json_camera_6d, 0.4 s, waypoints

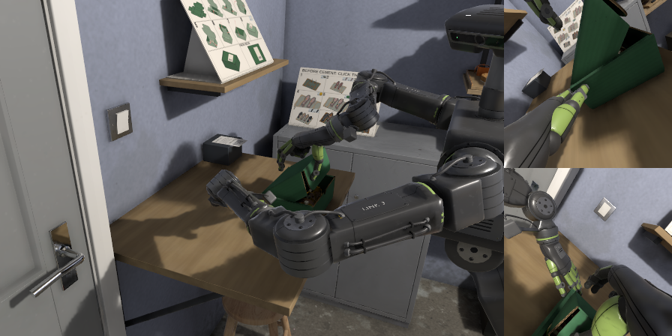R 119 7 1059, -26 86 45, -94 -33 10, 70, tips 15 2 124, 24 87 125, 6 87 125, -10 40 66, -21 39 60. L -14 155 1084, 3 84 54, -27 53 -81, 29, tips 56 -104 74, 26 -143 97, 4 -154 102, -18 -145 98, -40 -123 85. Base. Camera 1515, 1 -91 -41
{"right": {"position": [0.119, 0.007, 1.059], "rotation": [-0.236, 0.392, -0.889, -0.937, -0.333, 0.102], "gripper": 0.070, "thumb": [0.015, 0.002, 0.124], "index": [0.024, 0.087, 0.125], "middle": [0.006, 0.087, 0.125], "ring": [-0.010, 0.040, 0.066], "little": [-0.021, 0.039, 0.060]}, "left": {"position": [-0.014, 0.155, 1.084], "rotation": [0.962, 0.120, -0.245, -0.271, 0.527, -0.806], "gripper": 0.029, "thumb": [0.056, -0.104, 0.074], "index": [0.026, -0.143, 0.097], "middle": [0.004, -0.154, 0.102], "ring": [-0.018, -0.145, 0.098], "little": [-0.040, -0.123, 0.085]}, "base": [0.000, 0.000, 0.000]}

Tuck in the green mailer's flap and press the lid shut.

{"right": {"position": [0.117, 0.019, 1.068], "rotation": [-0.234, 0.389, -0.891, -0.854, -0.521, -0.004], "gripper": 0.053, "thumb": [0.014, 0.010, 0.125], "index": [0.024, 0.088, 0.125], "middle": [0.006, 0.087, 0.125], "ring": [-0.011, 0.040, 0.066], "little": [-0.021, 0.038, 0.059]}, "left": {"position": [-0.014, 0.155, 1.084], "rotation": [0.961, 0.122, -0.247, -0.274, 0.527, -0.805], "gripper": 0.030, "thumb": [0.056, -0.105, 0.074], "index": [0.027, -0.143, 0.096], "middle": [0.005, -0.153, 0.102], "ring": [-0.018, -0.144, 0.097], "little": [-0.039, -0.122, 0.085]}, "base": [0.000, 0.000, 0.000]}
